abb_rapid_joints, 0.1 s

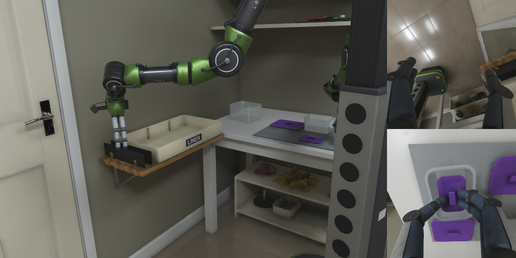R joints 44 -8 75 -35 -88 -56, 222 -444 66, 1 0 -100, 94 33 1, 21, tips 0 -18 145, 12 20 146, -12 20 147. L joints 55 21 68 40 -77 103, 449 623 235, 2 1 -100, 96 -29 2, 126, tips 0 75 145, 12 -74 147, -12 -74 147. Torso joints 842. Base. Camera -596 1038 598, 78 -55 -30, -59 -81 -4
T_ROB_R: MoveAbsJ [44.2,-8.0,75.3,-34.9,-87.7,-55.5], vmax, fine, tool0;
T_ROB_R: g_MoveTo 20.6;
T_ROB_R: Set_thumb [0.0,-17.9,145.0];
T_ROB_R: Set_index [11.5,19.8,146.3];
T_ROB_R: Set_middle [-11.5,19.7,146.6];
T_ROB_L: MoveAbsJ [54.9,21.2,68.3,39.5,-76.9,103.0], vmax, fine, tool0;
T_ROB_L: g_MoveTo 126.1;
T_ROB_L: Set_thumb [0.0,75.2,145.4];
T_ROB_L: Set_index [11.5,-74.1,146.5];
T_ROB_L: Set_middle [-11.5,-74.1,146.5];
Set_torso [841.7];
Set_base [0.0,0.0,0.0];

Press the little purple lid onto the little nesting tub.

T_ROB_R: MoveAbsJ [44.2,-8.0,75.4,-34.9,-87.8,-55.6], vmax, fine, tool0;
T_ROB_R: g_MoveTo 21.8;
T_ROB_R: Set_thumb [0.0,-19.7,145.1];
T_ROB_R: Set_index [11.5,19.0,146.5];
T_ROB_R: Set_middle [-11.5,19.9,146.5];
Set_base [-0.1,0.0,0.0];
